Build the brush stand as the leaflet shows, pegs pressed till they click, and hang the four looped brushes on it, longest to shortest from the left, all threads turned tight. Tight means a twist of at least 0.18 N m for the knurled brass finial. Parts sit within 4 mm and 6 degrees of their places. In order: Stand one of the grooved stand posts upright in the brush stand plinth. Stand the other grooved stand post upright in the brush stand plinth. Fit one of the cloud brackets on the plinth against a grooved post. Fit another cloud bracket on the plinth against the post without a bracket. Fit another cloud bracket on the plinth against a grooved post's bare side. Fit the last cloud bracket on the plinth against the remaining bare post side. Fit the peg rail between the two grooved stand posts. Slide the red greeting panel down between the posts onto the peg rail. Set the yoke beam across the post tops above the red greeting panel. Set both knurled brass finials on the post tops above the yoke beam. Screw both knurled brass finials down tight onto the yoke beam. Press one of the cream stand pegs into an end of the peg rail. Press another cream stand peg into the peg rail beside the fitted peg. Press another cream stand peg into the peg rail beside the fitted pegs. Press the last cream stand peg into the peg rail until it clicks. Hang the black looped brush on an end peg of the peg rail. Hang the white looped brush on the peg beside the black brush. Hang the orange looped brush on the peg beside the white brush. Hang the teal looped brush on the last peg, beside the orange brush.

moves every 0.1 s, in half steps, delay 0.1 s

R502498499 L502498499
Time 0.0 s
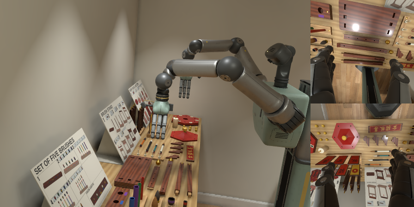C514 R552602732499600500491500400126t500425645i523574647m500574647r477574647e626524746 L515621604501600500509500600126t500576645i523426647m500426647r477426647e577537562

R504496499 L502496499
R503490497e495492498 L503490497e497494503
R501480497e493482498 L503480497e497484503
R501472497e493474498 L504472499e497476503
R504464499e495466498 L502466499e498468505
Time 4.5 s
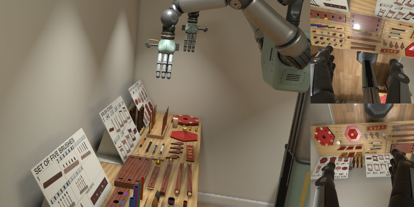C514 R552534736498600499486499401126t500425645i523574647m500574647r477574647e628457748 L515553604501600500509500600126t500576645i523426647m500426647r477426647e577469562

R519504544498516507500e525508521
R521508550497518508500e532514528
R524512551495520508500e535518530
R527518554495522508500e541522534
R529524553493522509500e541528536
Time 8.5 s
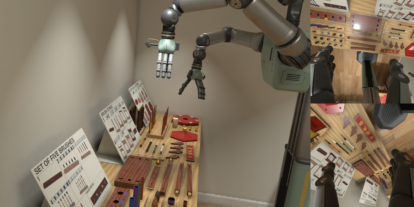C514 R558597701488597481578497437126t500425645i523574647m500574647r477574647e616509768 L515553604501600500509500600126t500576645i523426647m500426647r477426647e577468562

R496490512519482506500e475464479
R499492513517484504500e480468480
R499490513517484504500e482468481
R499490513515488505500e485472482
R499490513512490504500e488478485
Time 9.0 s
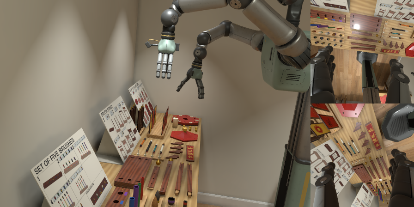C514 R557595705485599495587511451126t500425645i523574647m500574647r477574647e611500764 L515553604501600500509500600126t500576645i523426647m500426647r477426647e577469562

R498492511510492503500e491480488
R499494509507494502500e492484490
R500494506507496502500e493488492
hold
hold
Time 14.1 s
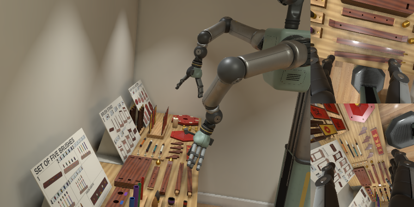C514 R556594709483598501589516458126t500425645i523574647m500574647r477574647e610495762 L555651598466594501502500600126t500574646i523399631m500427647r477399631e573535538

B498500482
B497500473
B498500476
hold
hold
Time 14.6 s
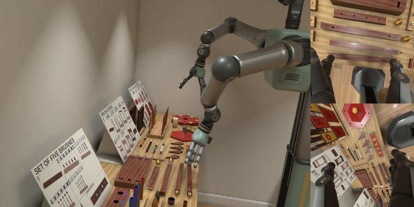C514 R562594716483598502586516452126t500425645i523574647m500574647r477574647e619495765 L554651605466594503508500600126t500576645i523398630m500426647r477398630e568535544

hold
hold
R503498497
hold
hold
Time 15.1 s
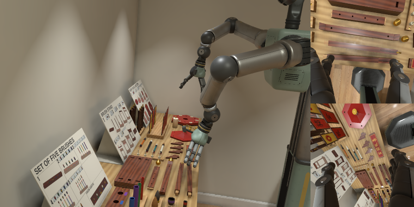C514 R562594715483599503586516452126t500425645i523574647m500574647r477574647e620495765 L554651605466594503509500600126t500576645i523398630m500426647r477398630e568535544

hold
hold
hold
L503508501t500497500m500502500
L502518506500502500500t500495500m500505500
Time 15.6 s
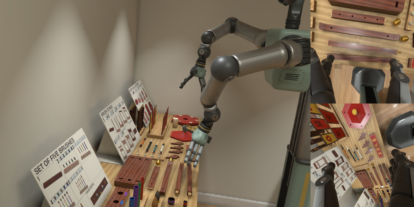C514 R562594716483598502586516452126t500425645i523574647m500574647r477574647e620495765 L554651605466594503509500600126t500576645i523398630m500426647r477398630e568535544

L504534505t500495500e508532503
L503546501t500496500m500504500e515544494
L503544497t500496500m500504500e514540497
L502530499t500496500m500504500e505522502
L502516499m500504500e501510504
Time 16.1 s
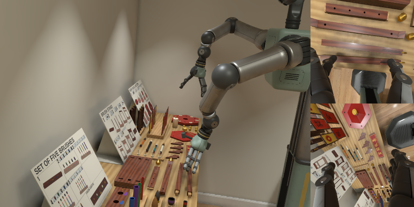C514 R562594716483598502586516452126t500425645i523574647m500574647r477574647e620495765 L554661606466594503510500600119t500569645i523398630m500433647r477398630e570543545

Lt500497500m500504500e501504502
Lt500497500m500504500
Lm500504500
Lt500497500m500504500
Lt500497500m500504500
Lt500497500m500504500
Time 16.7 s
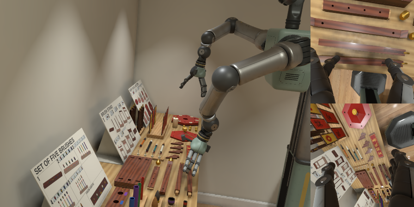C514 R562594716483598502586516452126t500425645i523574647m500574647r477574647e620495765 L554663606466594503510500600106t500564645i523398630m500440647r477398630e570545545

Lt500497500m500504500
Lt500497500m500504500
Lt500497500m500504500
Lt500497500m500504500
Lt500497500m500504500
Lt500496499m500504500
Lt500496499m500504500
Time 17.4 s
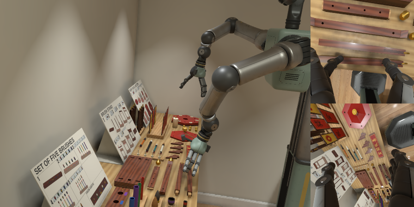C514 R562594716483598502586516452126t500425645i523574647m500574647r477574647e620495765 L554663606466594503510500600092t500558646i523398630m500448647r477398630e570545545

Lt500496500m500505500
Lt500496500m500505500
Lt500496500m500505500
Lt500496500m500505500
Lt500496500m500505500
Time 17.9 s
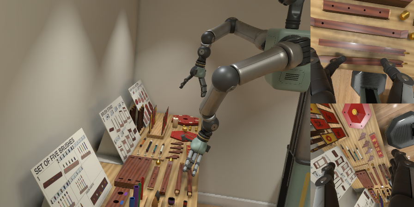C514 R562594716483598502586516452126t500425645i523574647m500574647r477574647e620495765 L554663606466594503510500600080t500553645i523398630m500455647r477398630e570545545

Lt500496500m500505500
Lt500496500m500505500
Lt500496500m500505500
Lt500496500m500505500
Lt500496500m500505500
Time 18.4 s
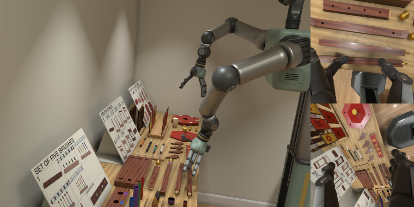C514 R562594716483598502586516452126t500425645i523574647m500574647r477574647e620495765 L554663606466594503510500600068t500548645i523398630m500462647r477398630e570545545

Lt500496500m500505500
Lt500496500m500505500
Lt500496500m500505500
Lt500495500m500505500
Lt500495500m500505500
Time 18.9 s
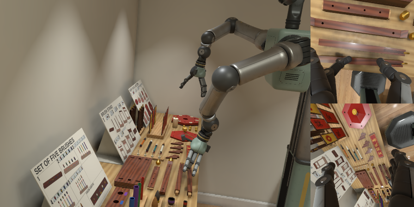C514 R562594716483598502586516452126t500425645i523574647m500574647r477574647e620495765 L554663606466594503510500600057t500543645i523398630m500468647r477398630e570545545

Lt500495500m500505500
Lt500495500m500506500
Lt500495500m500506500
Lt500495500m500506500
Lt500495500m500506500
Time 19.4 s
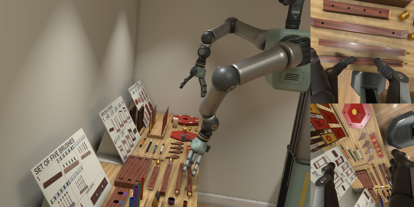C514 R562594716483598502586516452126t500425645i523574647m500574647r477574647e620495765 L554663606466594503510500600043t500536645i523398630m500476647r477398630e570545545

Lt500495500m500506500
Lt500495500m500506500
Lt500495500m500506500
Lt500494500m500506500
Lt500494500m500506500
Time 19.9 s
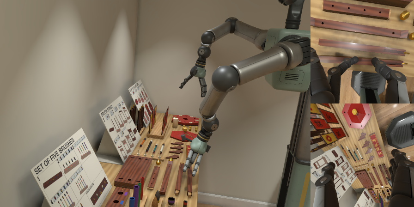C514 R562594716483598502586516452126t500425645i523574647m500574647r477574647e620495765 L554663606466594503510500600028t500530645i523398630m500485647r477398630e570545545

Lt500494500m500506500
Lt500494500m500506500
Lt500494500m500506500
Lt500494500m500506500
Lt500494500
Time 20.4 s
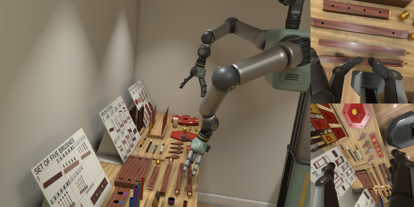C514 R562594716483598502586516452126t500425645i523574647m500574647r477574647e620495765 L554663606466594503510500600012t500522645i523398630m500493647r477398630e570545545

Lt500494500
Lt500494500
Lt500494500
Lt500494500
Lt500494500
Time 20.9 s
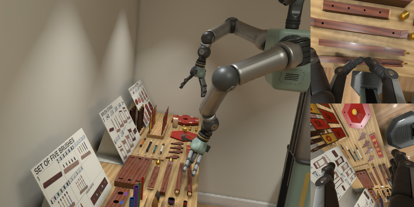C514 R562594716483598502586516452126t500425645i523574647m500574647r477574647e620495765 L554663606466594503510500600000t500514645i523398630m500496647r477398630e570545545

Lt500494500
Lt500494500
Lt500495498i500499499m500507497r500499499
Lt500497498i500503503m500505497r500503503
Li500503502r500503502
Lt500497498m500505497
Lt500496498i500502501m500506497r500502501
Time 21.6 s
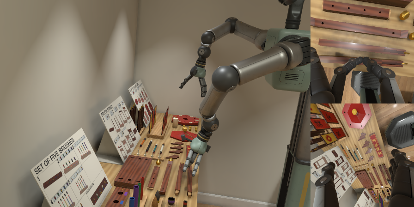C514 R562594716483598502586516452126t500425645i523574647m500574647r477574647e620495765 L554663606466594503510500600000t500510645i523401632m500495647r477401632e570545545

Li500505504m500506498r500505504
hold
Lt500497499i500505504m500505498r500505504
Li500504503r500504503
L502504499
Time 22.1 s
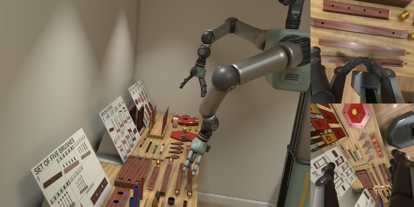C514 R562594716483598502586516452126t500425645i523574647m500574647r477574647e620495765 L554663606466594503510500600000t500509645i523406636m500495647r477406636e570545545

L503520501
L503534503502500499500
L503538501m500504498
L500538500t500497499
L502538499e512532508
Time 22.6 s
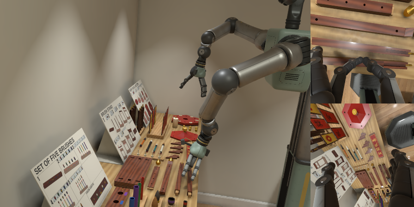C514 R562594716483598502586516452126t500425645i523574647m500574647r477574647e620495765 L554669607466594504509500600000t500510645i523409638m500495647r477409638e571548547

L502534499e517534500
L503518497
L503506497t500498499r500502501
Lt500492496m500514493r500502501
Lt500482490i500501500m500527483r500503502
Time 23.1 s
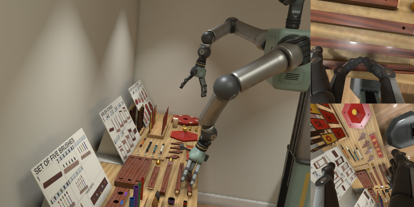C514 R562594716483598502586516452126t500425645i523574647m500574647r477574647e620495765 L554675607466594503510501600000t500509645i523409638m500495647r477406636e573554548

L505504496t500475484i500503502m500537472r500507504
L507504495i500505503r500507504
L511504496i500507504
L516506496t500476486m500536473r500507504
L519506495i500506503
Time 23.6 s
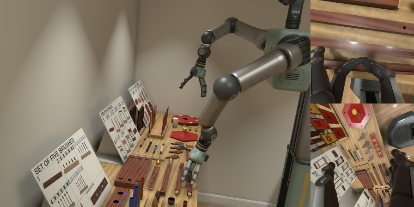C514 R562594716483598502586516452126t500425645i523574647m500574647r477574647e619495765 L554675607466594502510501600000t500507643i523413641m500497646r477407636e573554548

L522504496i500505503
L522502496i500505502
L516496496i500504502
L509484496t500478487i500501500m500535475r500504503
L504464499t500488493i500492496m500521486r500499500
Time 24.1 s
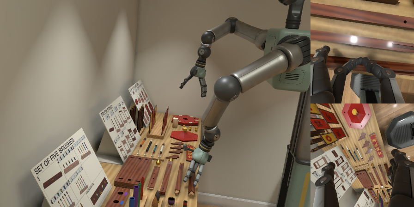C514 R562594716483598502586516452126t500425645i523574647m500574647r477574647e619495765 L558675606466594503509501600000t500507643i523421645m500497646r477409637e574554547

L502452499t500504499i500484491m500498497r500490494
L502454499t500514501i500484490m500484500r500487491
L502468499i500487491m500484501r500490492
L500484500t500511502i500488491
hold
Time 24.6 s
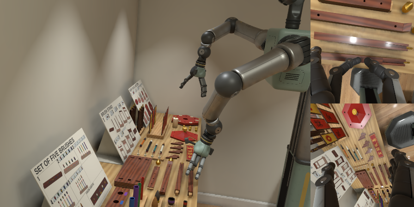C514 R562594716483598503586516452126t500425645i523574647m500574647r477574647e620495765 L558665606466594504510499600012t500516644i523406636m500486645r477399631e573549543

L502498499i500495496r500497497
hold
L502498499500494500500t500503500m500497500
L502494506505480496500t500506500m500494500
L506490515510466492500t500506500m500494500
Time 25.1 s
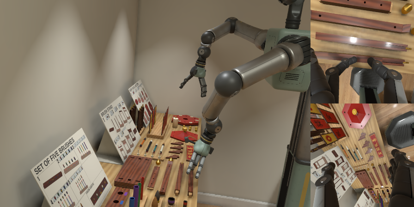C514 R562594716483598503586516452126t500425645i523574647m500574647r477574647e620495765 L558665606466594503508499600024t500521645i523398629m500480646r477400632e573549543

L506486521512450487500
L507484523513438484500
L507482525515434484500
L508480527515432484500
L505482526511432485500
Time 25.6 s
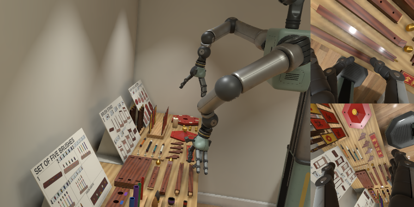C514 R562594716483598502586516452126t500425645i523574647m500574647r477574647e620495765 L560661612477597501461490591035t500527645i523398629m500474646r477400631e574554545

L507482525510432486500
L508482527508432486500
L508482527507430485500e492508531
L505482526505430485500
L504490522503438486500e490498530
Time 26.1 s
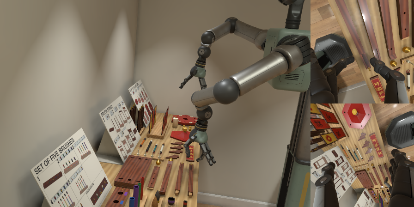C514 R562594716483598503586516452126t500425645i523574647m500574647r477574647e620495765 L561657619491600499413492548036t500527645i523397629m500474646r477400631e574558552

L506520517504452488500e494502528
L504544509502470493500e501514521
L503548503501484497500e507522519
L502536499
hold
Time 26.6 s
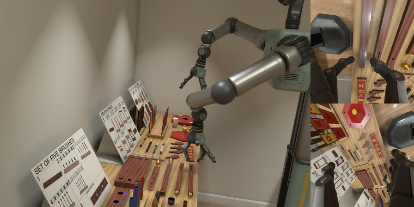C514 R562594716483598502586516452126t500425645i523574647m500574647r477574647e620495765 L562663623500600499401500511036t500527645i523398629m500474646r477400631e573560558

hold
L501498497
hold
L502504499
L499520498500502500500
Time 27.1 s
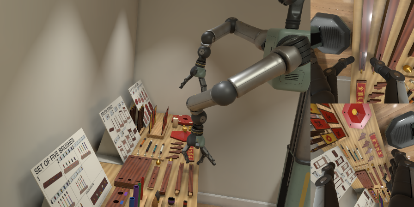C514 R562594716483598502586516452126t500425645i523574647m500574647r477574647e620495765 L562665623500600500401500511036t500527645i523398629m500474646r477400631e574561558

L499534498
L501540497
L501542497
L501540497
L502534499
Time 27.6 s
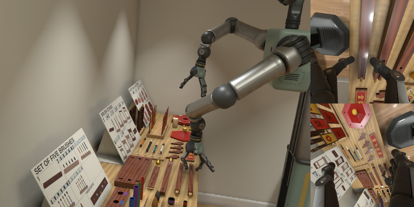C514 R562594716483598502586516452126t500425645i523574647m500574647r477574647e620495765 L562675623500600500401500512036t500527645i523398629m500474646r477400631e576565561

L502518499
hold
L501498497
Lt500498500m500502500r500498498
Lt500495500m500504500
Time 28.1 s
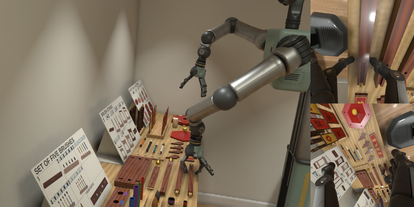C514 R562594716483598502586516452126t500425645i523574647m500574647r477574647e620495765 L562679623500600500401500512036t500527645i523398629m500474646r477400631e577567562

hold
Lt500495500m500504500r500497497
Lt500495500m500504500
Lt500495500m500504500
Lt500495500m500504500
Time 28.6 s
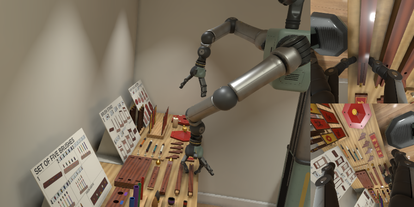C514 R562594716483598502586516452126t500425645i523574647m500574647r477574647e620495765 L562679623500600500401500512024t500521645i523397629m500479646r477401632e577567562

Lt500495500m500504500
Lt500499500m500504500
Lt500498499m500503499r500497497
Lt500495498i500502502m500508497r500499499
Lt500491496i500506505m500512495r500502502
Lr500505504
L502498499t500491497i500507505m500512496r500506505
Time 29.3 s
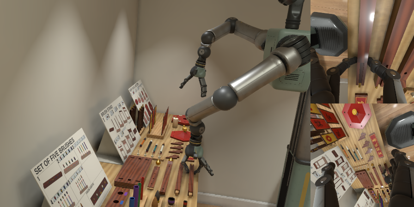C514 R562594716483598502586516452126t500425645i523574647m500574647r477574647e620495765 L562679623500600500401500512018t500518645i523401632m500483646r477403634e577567562

Li500506505r500506504
Li500507505r500505503
Li500507504r500503502
L502490499i500506504
L501470497i500507504
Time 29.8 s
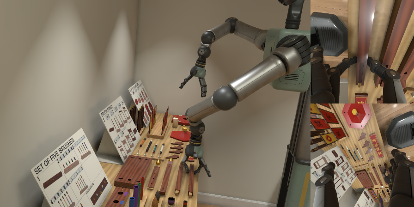C514 R562594716483598502586516452126t500425645i523574647m500574647r477574647e620495765 L562679623500600500401500512017t500517645i523411639m500483646r477414642e577567562

L500444496i500507504r500497498
L500416494
L501400491
L499396487i500504502m500513495e476446475
L499396485e467426480
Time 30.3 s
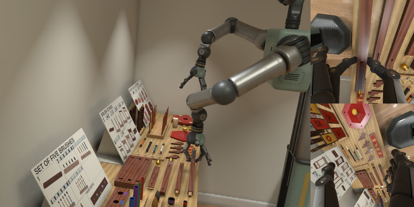C514 R562594716483598502586516452126t500425645i523574647m500574647r477574647e620495765 L561660622499600500401499512017t500517645i523418643m500483646r477413642e574560556

L497394482e461402483
L500398477e464390484
L499398468499500498500e473384478
L497402458e486390469
L493416443e505418451
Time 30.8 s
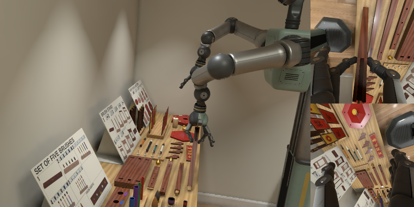C514 R562594716483599502586516452126t500425645i523574647m500574647r477574647e620495765 L561632616499600500401499512017t500517645i523421645m500483646r477413641e565534549

L494426438e513426450
L496434456e510430464
L500438483e505438490
L500448496e501448504
L500462500e500464506
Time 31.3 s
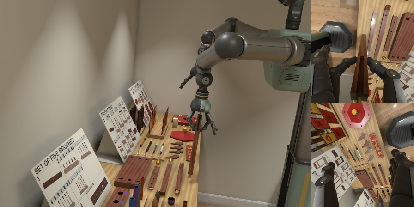C514 R562594715483598503586516452126t500425645i523574647m500574647r477574647e620495765 L560614605500600500401500512017t500518645i523421645m500483646r477413641e568514539

L503480501e500486504
Le499496503
hold
hold
B501500500
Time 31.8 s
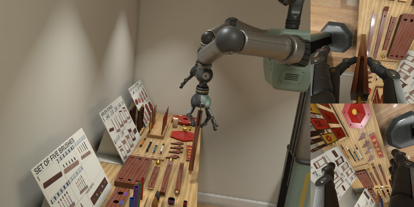C514 R562594716483598502586516452126t500425645i523574647m500574647r477574647e620495765 L560610605500600500401500512017t500518645i523421645m500483646r477413641e568509539

B508500500
B520500500
B532500500
B540500500
B543500500
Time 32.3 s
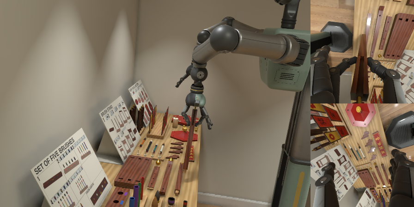C514 R553593717482598503586517452126t500425645i523574647m500574647r477574647e612495766 L551610607500600500401500512017t500518645i523421645m500483646r477413641e560509541

B543499500
B538499500
B528500500
B517500500
hold
